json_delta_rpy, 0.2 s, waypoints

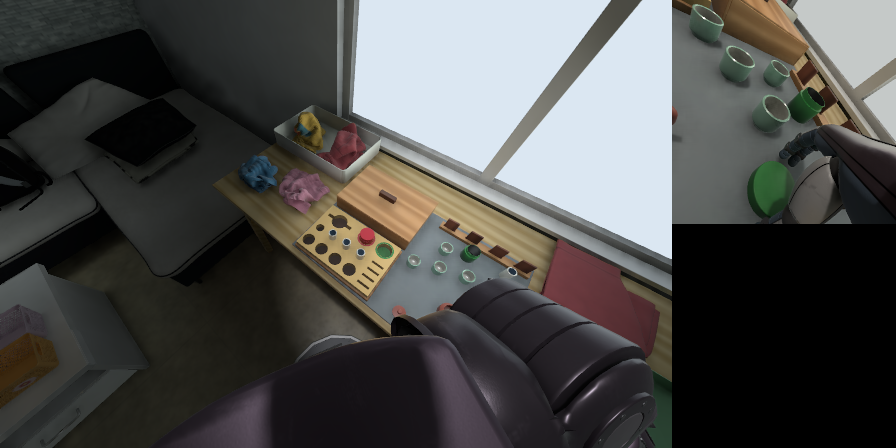R 116 -558 767, 0 0 -100, 94 -35 0, 66, tips 13 0 104, 20 78 106, 5 78 105, -8 34 55, -18 33 50. Base. Head -21 57. Camera 114 -28 1510, 51 -19 -84, -35 -94 0

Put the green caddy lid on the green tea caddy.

{"arm": {"position": {"x": -0.1, "y": 0.8, "z": -4.7}, "thumb": {"thumb_x": 0.1, "thumb_y": 0.1, "thumb_z": 0.0}, "index": {"index_x": 0.0, "index_y": 0.2, "index_z": 0.0}, "middle": {"middle_x": 0.0, "middle_y": 0.2, "middle_z": 0.0}, "ring": {"ring_x": -0.1, "ring_y": 0.3, "ring_z": 0.1}, "little": {"little_x": 0.1, "little_y": -0.1, "little_z": 0.0}}, "head": {"pan": 0.1, "tilt": 0.0}}
